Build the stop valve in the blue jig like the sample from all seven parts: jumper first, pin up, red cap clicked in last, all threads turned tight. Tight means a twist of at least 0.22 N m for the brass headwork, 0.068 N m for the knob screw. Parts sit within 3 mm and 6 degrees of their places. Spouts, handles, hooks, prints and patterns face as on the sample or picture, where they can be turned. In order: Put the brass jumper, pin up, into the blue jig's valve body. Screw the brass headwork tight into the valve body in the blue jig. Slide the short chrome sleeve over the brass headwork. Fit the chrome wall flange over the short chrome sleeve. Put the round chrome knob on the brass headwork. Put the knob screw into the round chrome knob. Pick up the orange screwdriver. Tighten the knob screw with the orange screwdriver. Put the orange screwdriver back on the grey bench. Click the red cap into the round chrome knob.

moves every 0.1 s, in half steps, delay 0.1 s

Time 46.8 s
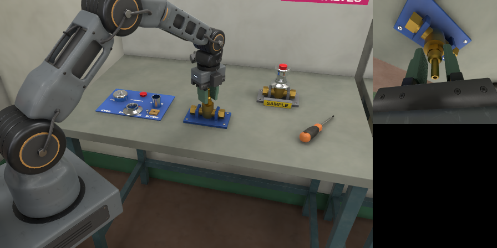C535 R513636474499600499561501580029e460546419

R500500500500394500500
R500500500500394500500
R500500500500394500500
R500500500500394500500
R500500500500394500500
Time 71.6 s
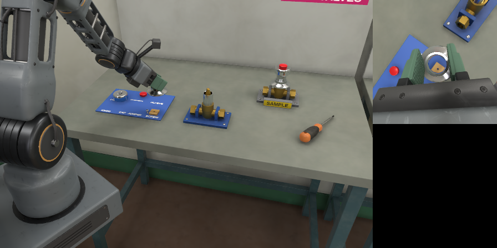C535 R480624482566569529543497410039e430527410

R602468476501522502500
R603476477501522502500
R599486478501520502500
R587498482503518500500
R571508484503514500500
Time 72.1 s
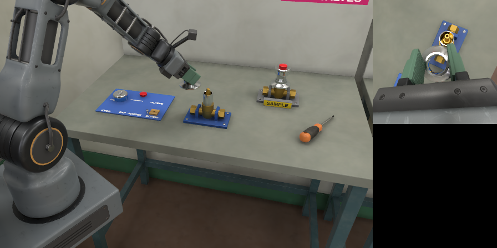C535 R507617476569570517525498403039e439530410

R547518490500510500500
R528524494500506500500
R512520499
R504514499
hold
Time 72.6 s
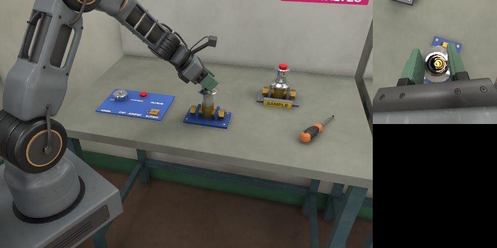C535 R517622475570570513518499402039e444533414

hold
hold
R498500501
R498502501
R498502501
R497504500
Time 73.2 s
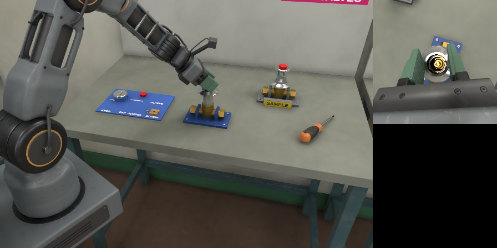C535 R516623475570570513518499402039e444533414

R498508501
R500510500
R500510500
R500510500
R500514500
